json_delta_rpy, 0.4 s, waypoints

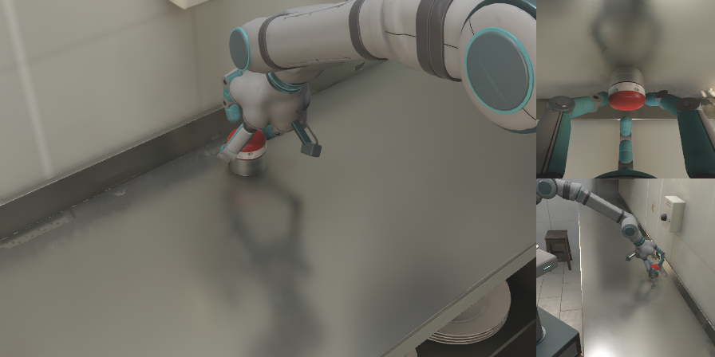R 689 459 64, 41 40 -82, -31 91 29, 54, tips 0 -41 178, 36 25 178, -22 13 173. Camera -282 320 751, 78 8 -63, 10 -100 0

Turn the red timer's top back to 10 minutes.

{"arm": {"position": {"x": -3.2, "y": 2.0, "z": -8.5}, "rotation": {"roll": -0.2, "pitch": 0.0, "yaw": 17.6}, "grip": 0.21, "thumb": {"thumb_x": 0.0, "thumb_y": 11.2, "thumb_z": -3.7}, "index": {"index_x": -9.1, "index_y": -19.8, "index_z": -5.0}, "middle": {"middle_x": -1.0, "middle_y": 0.0, "middle_z": 1.0}}}
